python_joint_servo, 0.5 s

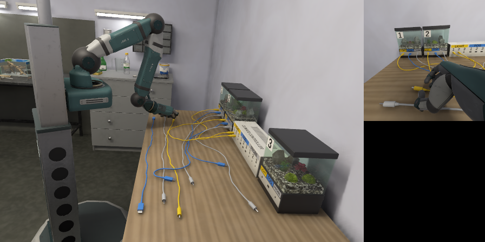R joints 5 55 143 -77 55, 488 0 33, 55 45 -70, 69 -71 9, 13, tips 17 27 107, 17 66 107, 7 44 74. Torso joints 659. Base. Camera -175 -1076 491, 53 77 -35, 84 -54 8
arm.servo_j([0.084, 0.954, 2.491, -1.344, 0.957])
arm.gripper.move(0.013)
arm.move_thumb(0.017, 0.027, 0.107)
arm.move_index(0.017, 0.066, 0.107)
arm.move_middle(0.007, 0.044, 0.074)
torso.move(0.659)
base.move(0.000, 0.000, 0.000)

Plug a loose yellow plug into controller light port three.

arm.servo_j([0.078, 0.964, 2.474, -1.341, 0.968])
arm.move_thumb(0.017, 0.026, 0.107)
